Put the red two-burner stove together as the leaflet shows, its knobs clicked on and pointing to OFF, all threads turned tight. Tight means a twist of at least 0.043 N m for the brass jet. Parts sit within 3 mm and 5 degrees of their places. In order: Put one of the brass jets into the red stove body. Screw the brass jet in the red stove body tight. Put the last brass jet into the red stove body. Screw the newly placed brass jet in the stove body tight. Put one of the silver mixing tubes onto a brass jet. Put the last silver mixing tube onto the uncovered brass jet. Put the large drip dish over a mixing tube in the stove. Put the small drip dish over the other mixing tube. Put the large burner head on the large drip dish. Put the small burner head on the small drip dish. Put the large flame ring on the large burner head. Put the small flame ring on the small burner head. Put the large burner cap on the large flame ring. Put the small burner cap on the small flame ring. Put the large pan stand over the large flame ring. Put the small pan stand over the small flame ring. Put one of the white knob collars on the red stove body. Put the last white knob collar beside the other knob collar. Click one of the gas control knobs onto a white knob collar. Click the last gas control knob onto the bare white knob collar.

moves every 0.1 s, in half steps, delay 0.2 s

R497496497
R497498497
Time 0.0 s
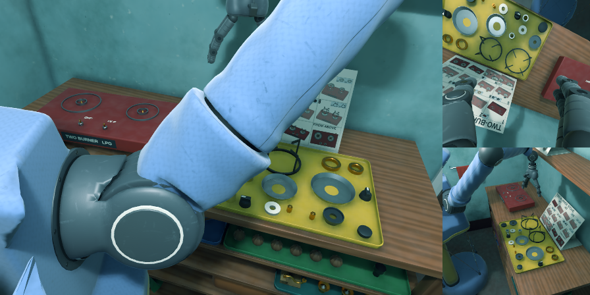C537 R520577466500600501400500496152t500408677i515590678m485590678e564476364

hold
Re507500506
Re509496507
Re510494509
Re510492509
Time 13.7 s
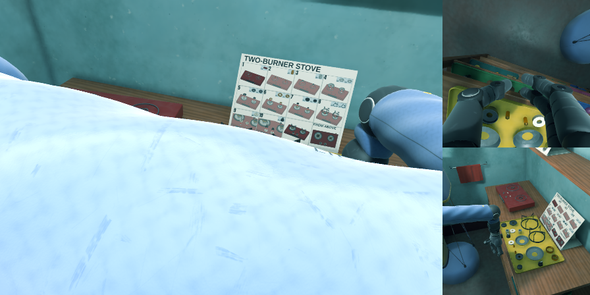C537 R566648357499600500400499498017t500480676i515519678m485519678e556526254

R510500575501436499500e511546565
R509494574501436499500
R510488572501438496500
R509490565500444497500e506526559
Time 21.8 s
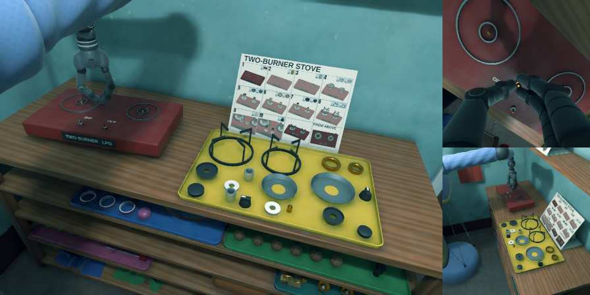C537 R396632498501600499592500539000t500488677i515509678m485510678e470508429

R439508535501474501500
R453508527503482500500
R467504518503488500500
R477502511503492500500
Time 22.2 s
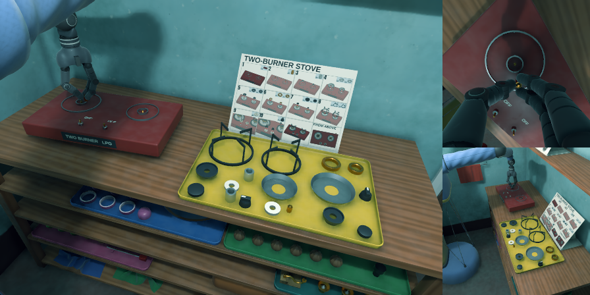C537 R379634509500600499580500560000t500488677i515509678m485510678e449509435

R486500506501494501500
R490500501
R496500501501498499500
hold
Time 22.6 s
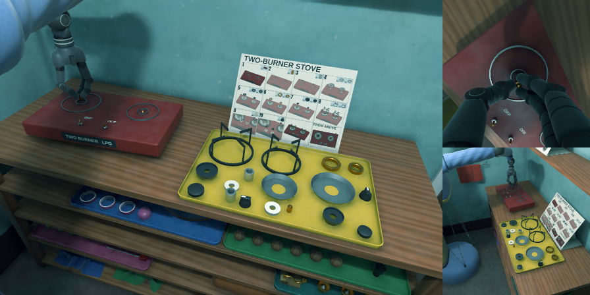C537 R374636512500600500575500566000t500488677i515509678m485510678e442510436

hold
hold
hold
hold
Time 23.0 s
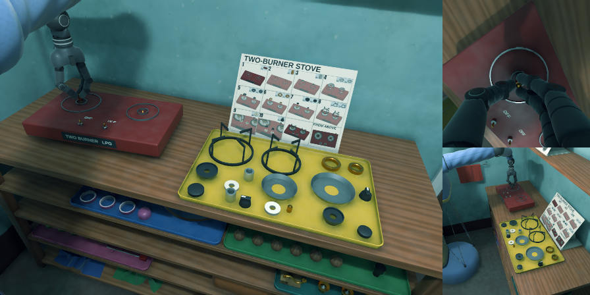C537 R373636512501600500574499567000t500488677i515509678m485510678e441510436

hold
R501498499
hold
hold
R500498497
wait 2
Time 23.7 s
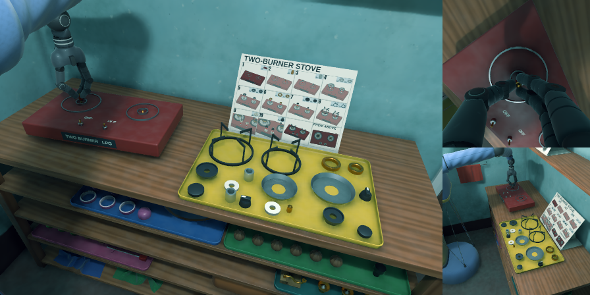C537 R374636512501600500574499567000t500488677i515509678m485510678e442510436

R496504499
R494512500
R494516500
R497514500
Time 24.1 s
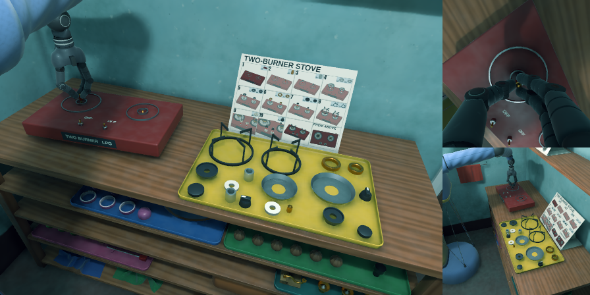C537 R374636512501600500574499567000t500488677i515509678m485510678e442511436

R499508499
Ri500496498m500496498
hold
hold
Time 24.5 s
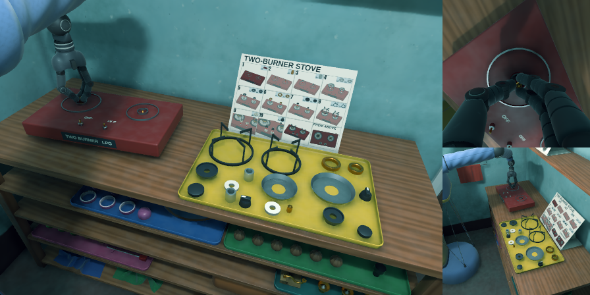C537 R373640513501600500574499567000t500489677i515509678m485509678e441513436

hold
R497500500500544500500
R496500501500586500500
R496500501500602500500
R496500501501604499500
R497500503501604499500
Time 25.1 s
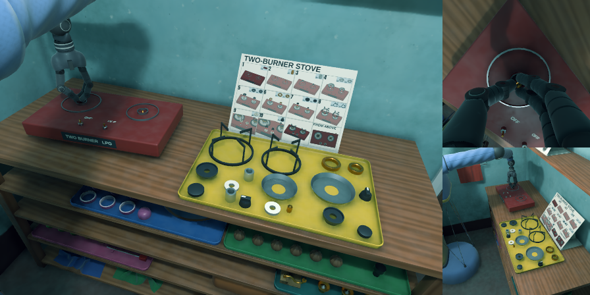C537 R373640513501600500591499541000t500489677i515509678m485509678e442517437

R497498503500604500500
R497498503500604500500
R499498504500602500500
R500498503501602499500
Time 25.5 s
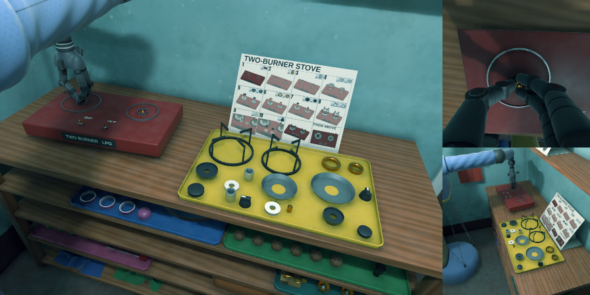C537 R373640514500600500594500465000t500489677i515509678m485509678e443525437

R500498503500602497500
R501498501500602500500
R500498500500598500500
R500498500500596500500
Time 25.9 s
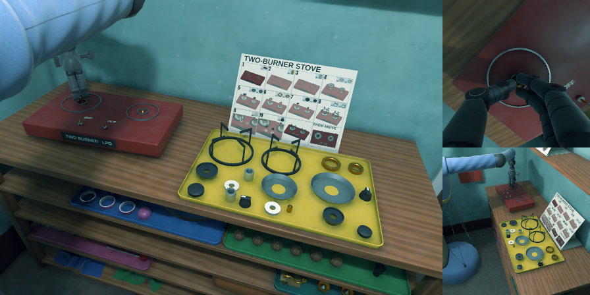C537 R374640515501600500543499410000t500489677i515509678m485510678e444532436

R500498500501594499500e494516500
R500498497501594499500e496506501
R500496497500594500500e496504501
R500498497500594500500e496502501
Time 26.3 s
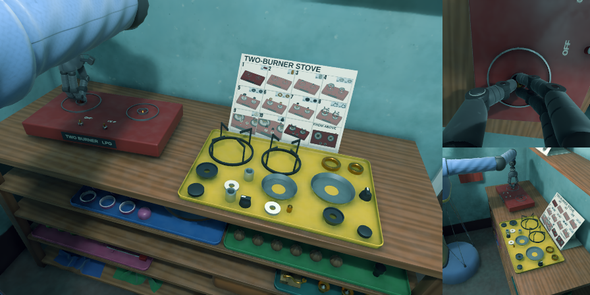C537 R375640515500600500472500404000t500490676i515509678m485509678e445537436

R500498497500594500500e496504501
R499496496500594500500e496506501
R497498497500594500500e497502500
R497498497500594500500e496500501
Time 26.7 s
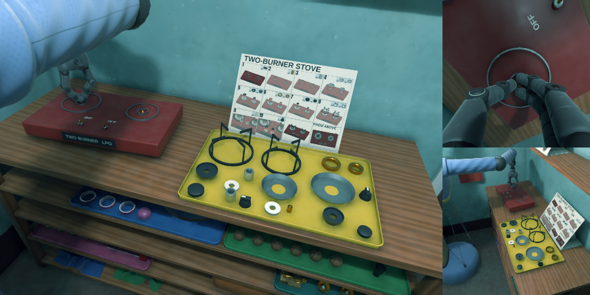C537 R376640514500600500416500445000t500489677i515509678m485509678e446538435

R496496496500592500500e497504500
R496496496500592500500e496502501
R496496496501594499500e497500500
R496496496501594499500e497500500
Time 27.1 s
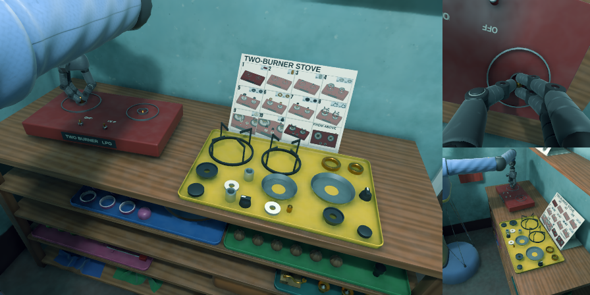C537 R376640514500600500401500512000t500489677i515508678m485508677e447538435

R494496497500594500500e494502500
R494496497500594500500e496500499
R494498497500594500500e494502500
R494496497500594500500e493502501
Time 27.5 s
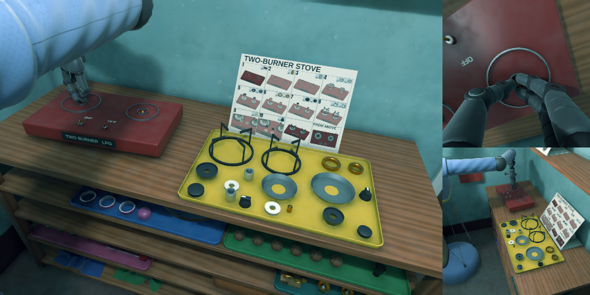C537 R375640513501600500433500574000t500488677i515508678m485508677e448538435

R493496499501592499500e492502500
R493498499501592499500e490502501
R493496499500584500500e490502501
R494496500500550500500
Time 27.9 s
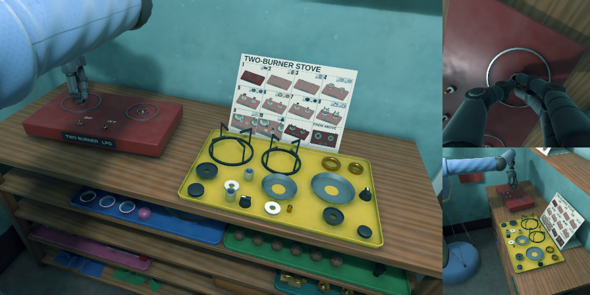C537 R375640512501600500496500600000t500488677i515508677m485508677e447538435

hold
hold
R497496500501500501500t500504498
Rt500503499i500499500m500499500
